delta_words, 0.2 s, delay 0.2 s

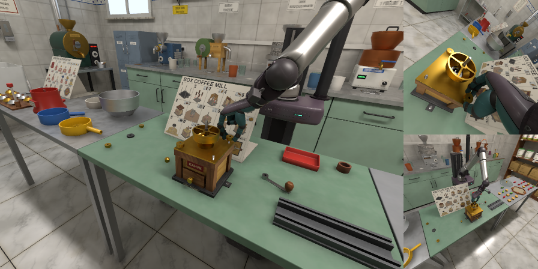R 104 272 541, 1 100 1, -83 0 56, 18, tips 15 28 124, 24 62 125, 6 61 125, -10 41 59, -21 38 54. Base. Camera 419, 2 45 89, 100 -4 0

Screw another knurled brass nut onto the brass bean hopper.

R right 1 down 6 cw 18 close 15t500507498i499498500m500496498r500500500l501500501 B500500500
